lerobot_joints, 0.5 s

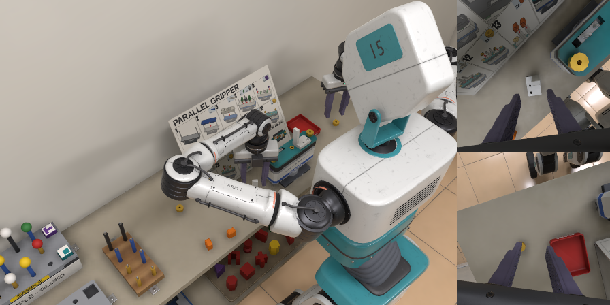R joints 94 62 -91 110 -87 91 -110, 427 -291 942, 0 1 -100, 36 93 1, 46. L joints 107 42 -104 125 99 -80 48, 353 146 945, 0 0 -100, -53 -85 0, 51. Torso joints 358. Base. Camera -320 747 2070, 54 -40 -74, -60 -80 0
{"right_j1.pos": 93.8, "right_j2.pos": 61.5, "right_j3.pos": -91.3, "right_j4.pos": 110.0, "right_j5.pos": -87.1, "right_j6.pos": 91.1, "right_j7.pos": -110.1, "right_grip.pos": 36, "left_j1.pos": 107.1, "left_j2.pos": 42.5, "left_j3.pos": -104.4, "left_j4.pos": 125.1, "left_j5.pos": 98.5, "left_j6.pos": -80.4, "left_j7.pos": 48.4, "left_grip.pos": 40, "t1.pos": 358.4, "forward.pos": 0.0, "left.pos": 0.0, "turn_left.pos": 0.0}

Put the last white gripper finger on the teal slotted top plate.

{"right_j1.pos": 89.0, "right_j2.pos": 64.5, "right_j3.pos": -93.1, "right_j4.pos": 106.3, "right_j5.pos": -91.2, "right_j6.pos": 86.2, "right_j7.pos": -127.4, "right_grip.pos": 36, "left_j1.pos": 107.1, "left_j2.pos": 42.4, "left_j3.pos": -104.5, "left_j4.pos": 125.1, "left_j5.pos": 98.5, "left_j6.pos": -80.5, "left_j7.pos": 48.4, "left_grip.pos": 40, "t1.pos": 358.4, "forward.pos": 0.0, "left.pos": 0.0, "turn_left.pos": 0.0}
